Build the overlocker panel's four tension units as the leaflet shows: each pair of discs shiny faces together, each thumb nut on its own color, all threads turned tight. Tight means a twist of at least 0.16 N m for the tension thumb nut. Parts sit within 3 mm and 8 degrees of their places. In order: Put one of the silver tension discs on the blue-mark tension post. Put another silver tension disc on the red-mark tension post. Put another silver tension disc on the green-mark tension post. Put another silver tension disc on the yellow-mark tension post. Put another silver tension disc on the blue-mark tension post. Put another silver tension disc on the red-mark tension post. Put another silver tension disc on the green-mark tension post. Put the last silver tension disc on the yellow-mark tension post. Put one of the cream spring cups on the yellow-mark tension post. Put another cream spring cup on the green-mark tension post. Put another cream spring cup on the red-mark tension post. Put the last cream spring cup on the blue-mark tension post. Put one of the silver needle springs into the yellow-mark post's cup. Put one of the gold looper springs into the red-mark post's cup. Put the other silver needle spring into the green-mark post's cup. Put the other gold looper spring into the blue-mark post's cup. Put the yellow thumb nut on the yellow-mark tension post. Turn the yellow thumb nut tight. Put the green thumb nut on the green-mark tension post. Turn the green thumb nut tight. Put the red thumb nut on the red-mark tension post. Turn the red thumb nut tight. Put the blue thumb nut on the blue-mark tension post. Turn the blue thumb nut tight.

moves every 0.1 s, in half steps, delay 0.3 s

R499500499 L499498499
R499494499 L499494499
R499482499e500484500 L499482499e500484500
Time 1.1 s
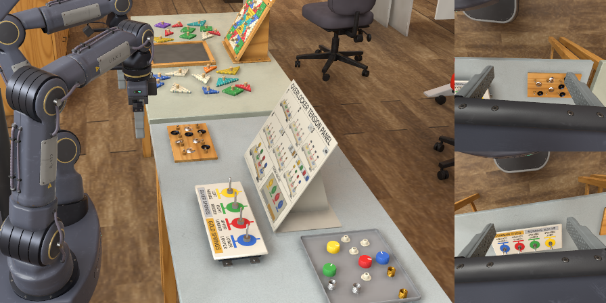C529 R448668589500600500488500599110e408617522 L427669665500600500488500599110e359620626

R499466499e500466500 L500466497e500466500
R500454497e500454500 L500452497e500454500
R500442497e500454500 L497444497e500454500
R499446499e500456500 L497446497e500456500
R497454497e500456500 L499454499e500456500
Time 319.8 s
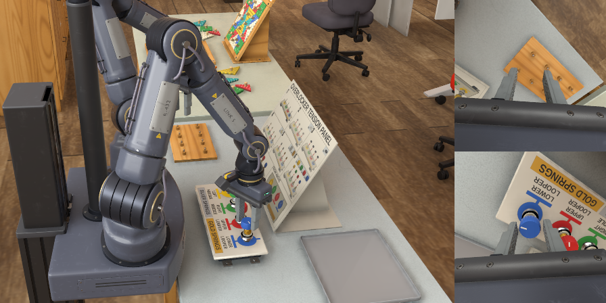C529 R516722560500600500411500545039e475598545 L468699675500600500426500567039e416596638

R499498499500382500500
R499498499500382500500
R499500499501384501500e526500464
R500500497501382501500
R500500497500386500500
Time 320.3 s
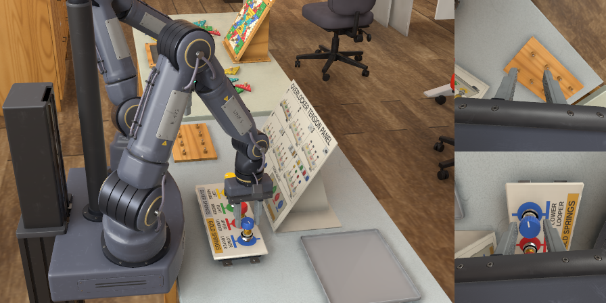C529 R516722560500600499411500455039e482597534 L469699675500600500426500567039e416596638

R499498499501384499500
R499498499500384500500
R499498499500382500500e522508468
R499500499500384500500
R497500497500390500500
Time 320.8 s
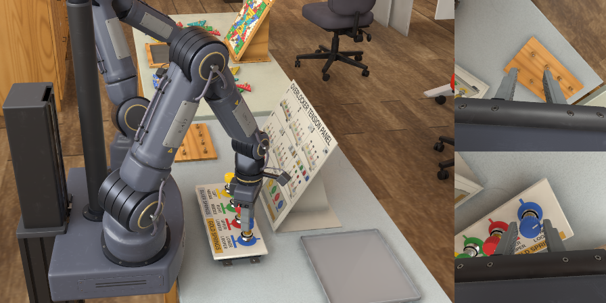C529 R516722560500600500493500400039e489599524 L469699675500600500426500567039e416596638

R499500499500428500500
R499498499
hold
R499498499500500500482
R499500499
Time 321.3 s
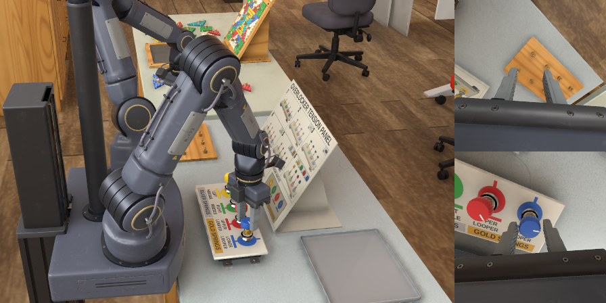C529 R516722560500600499561499421039e493600519 L469699675500600500426500567039e416596638

hold
hold
hold
hold
hold
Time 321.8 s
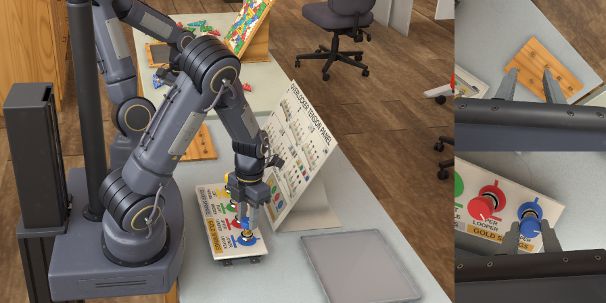C529 R516722560500600499562499421031e493600519 L469699675500600500426500567039e416596638

hold
R497500497500546500500
R497500497500592500500e480490527
R497500497500616500500
R497500497500620500500
R497500497500618500500e474492536
R497500497500618500500
R497500497500616500500
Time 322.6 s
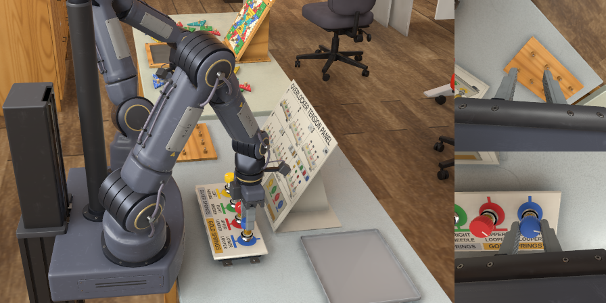C529 R516722560500600500505500400031e489599524 L469699675500600500426500567039e416596638

R497500497500614500500
R497500497500618500500e471496542
R497500497500616500500
R497500497499616499500
R497500497499618499500
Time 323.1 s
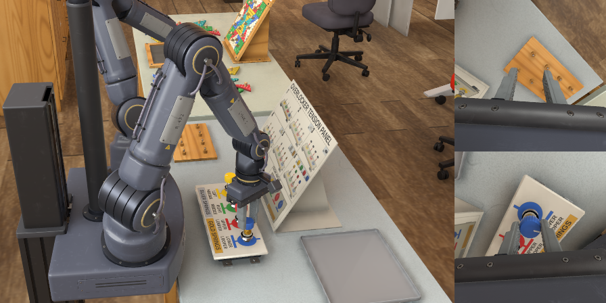C529 R516722560499600500411499454031e482597534 L469699675500600500426500567039e416596638

R497500497499618499500
R497500497500618500500e470506549
R497500497500616500500
R497500497499616499500
R497500497500616500500
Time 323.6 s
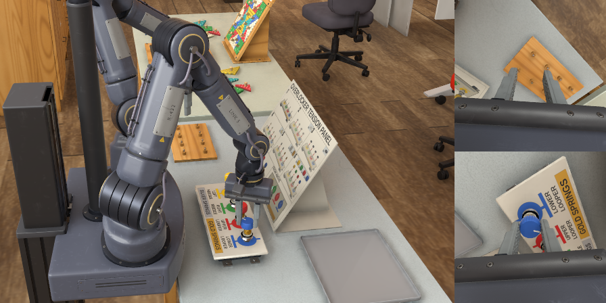C529 R516722560499600500416499554031e475598544 L469699675500600500426500567039e416596638

R497500497500618500500e468520555
R497500497499618501500
R497500497499616501500
R497500497499614501500
R497500497500616500500e468534557
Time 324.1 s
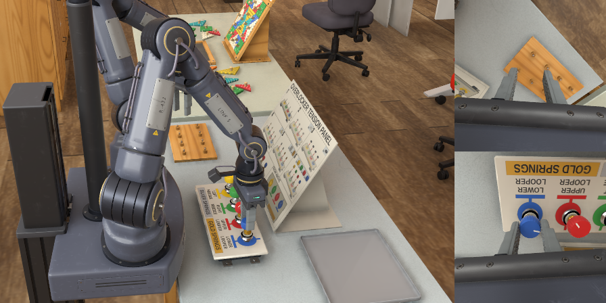C529 R516722560500600501504499600031e467602557 L469699675500600500426500567039e416596638

R497500497499618501500
R497500497499618501500
R497500497499616501500
R497500497499618501500e473546552
R497500497499618501500
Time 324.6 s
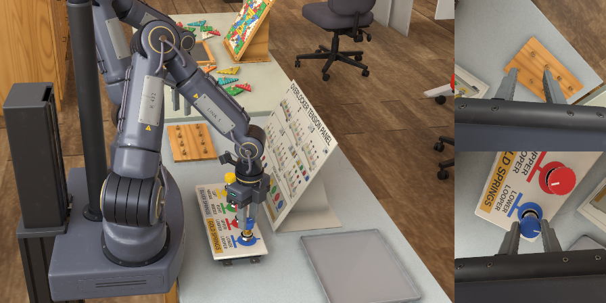C529 R516722560500600501587500550031e460610570 L469699675500600500426500567039e416596638

R497500497499616501500
R497500497500618500500e481548543
R497500497500612500510
R497500497500572500508
hold
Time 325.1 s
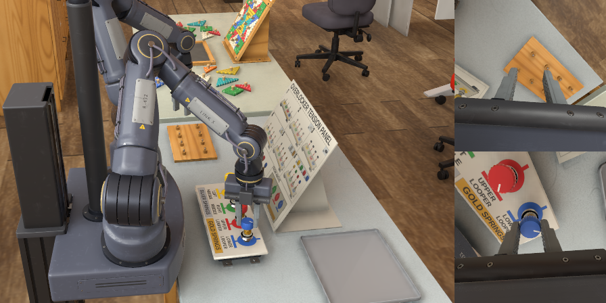C529 R516722560501600500587500450031e454621582 L469699675500600500426500567039e416596638

hold
hold
R500500497500500500500
hold
hold
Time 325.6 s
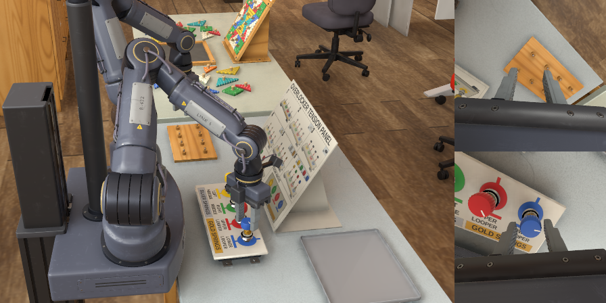C529 R516722560500600500567500425039e453624585 L468699675500600500426500567039e416596638

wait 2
R500498497500454500500
R500498497500408500500e513468474
R499500499500384500500
R499500499500384500500
R499498499500384500500e520458458
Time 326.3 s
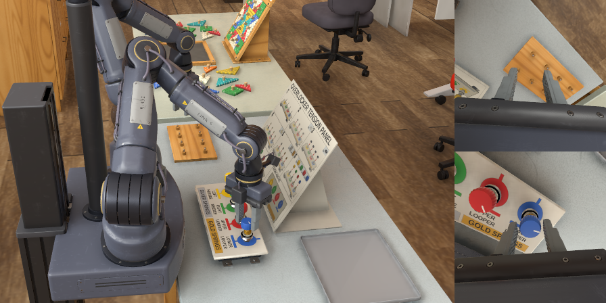C529 R516722560500600500586500449039e454621582 L468699675500600500426500567039e416596638

R500498497500384500500
R499500499500382500500
R499500499500382500500e526464453
R499498499500382500500
R499498499500384500500
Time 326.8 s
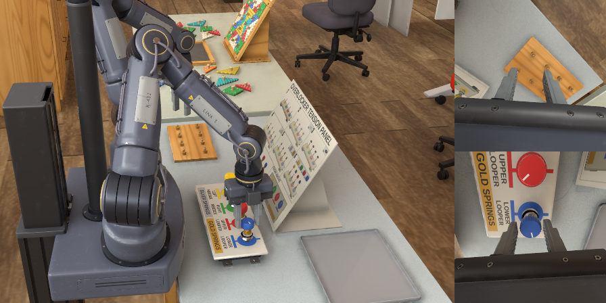C529 R516722560500600500588500548039e460610571 L468699675500600500426500567039e416596638

R500498497500384500500
R500500497500382500500e530476451
R500500497500384500500
R499500499500384500500
R497498497500384500500
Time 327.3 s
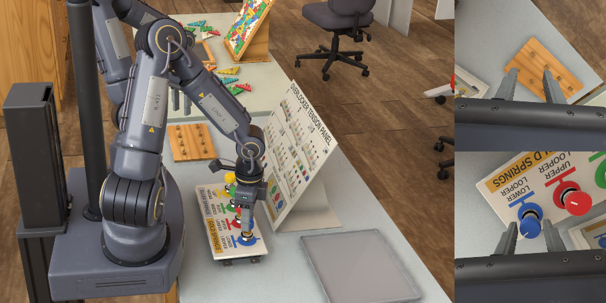C529 R516722560500600500493500600039e467602558 L469699675500600500426500567039e416596638

R497498497500384500500e527488454
R499498499500382500500
R500500497500382500500
R500500497500384500500
R499500499500384500500e526496461
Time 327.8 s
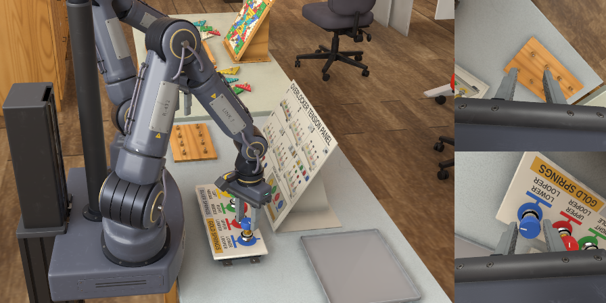C529 R516722560500600500416500554039e475598545 L468699675500600500426500567039e416596638

R499498499500382500500
R499498499500386500500
R498500496500386500500
R499500499500384500500e523502467
R499500499500384500500
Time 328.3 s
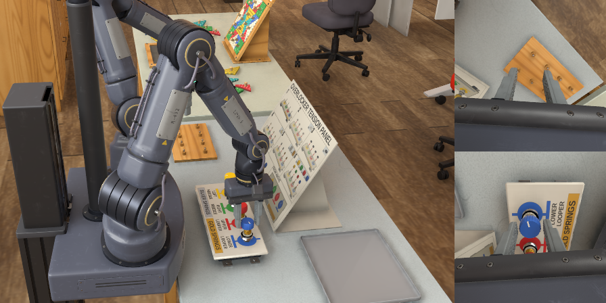C529 R516722560500600500411500455039e482597534 L469699675500600500426500567039e416596638

R499498499500382500500
R497498497501384501500
R497500497501384501500e523508467
R499500499500382500500
R499498499501390499500
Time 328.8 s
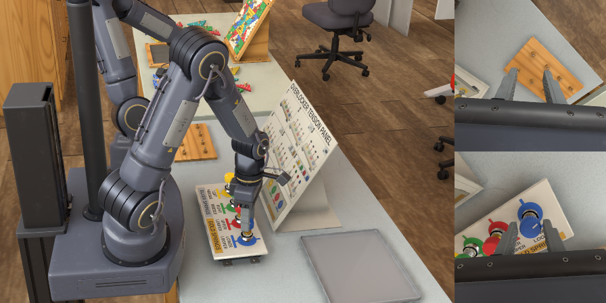C529 R516722560500600500493500400039e489599525 L469699675500600500426500567039e416596638

R499498499500430500500
R500500497500474500500
hold
R499498499500500500482
hold
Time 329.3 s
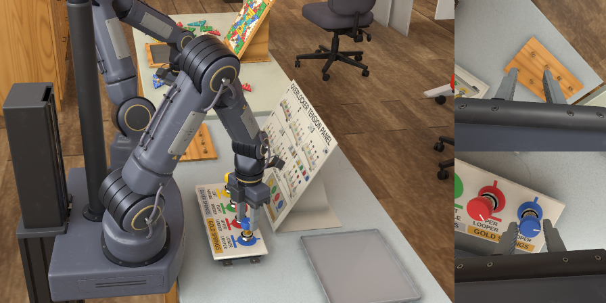C529 R516722560500600500561500421039e493600519 L469699675500600500426500567039e416596638

hold
R499500499
hold
hold
hold
hold
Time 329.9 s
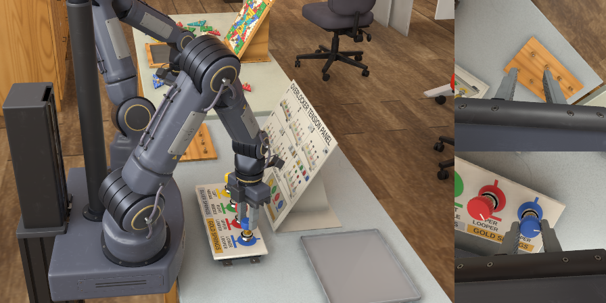C529 R516722560500600499562500421031e493600519 L469699675500600500426500567039e416596638

R499500499501546499500
R499500499501592499500e480490527
R499500499500616500500
R499500499500618500500
R499500499500618500500
R499500499500616500500e474494539
R500500497500616500500
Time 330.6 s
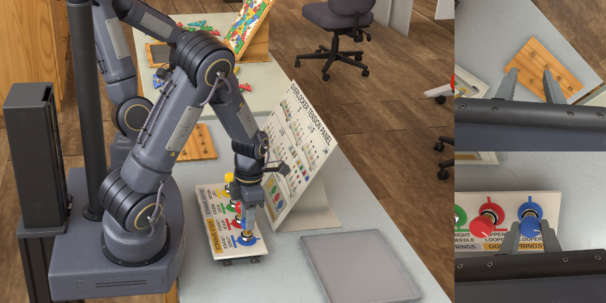C529 R516722560500600500493500400031e489598525 L469699675500600500426500567039e416596638

R500500497500616500500
R498500496500616500500
R498500496500616500500e470500543
R498500496500618500500
R497500497499616499500
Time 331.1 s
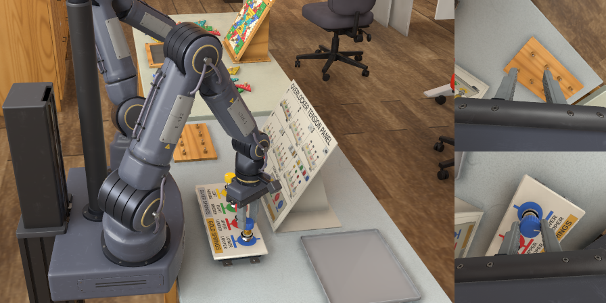C529 R516722560500600500416500445031e483597534 L468699675500600500426500567039e416596638

R497500497499616499500
R497500497500618500500
R497500497500618500500e470510552
R497500497500616500500
R497500497500618500500
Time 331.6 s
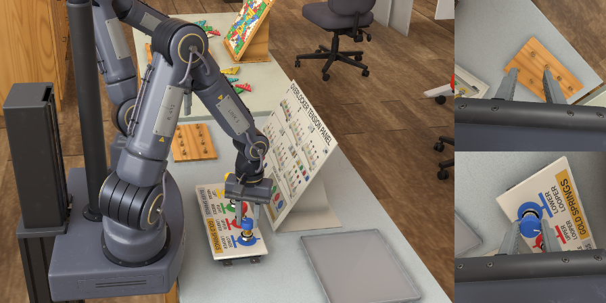C529 R516722560500600500416500554031e475598545 L469699675500600500426500567039e416596638

R497500497500616500500
R497500497500614500500e468522555
R497500497500616500500
R497500497499616501500
R497500497499618501500
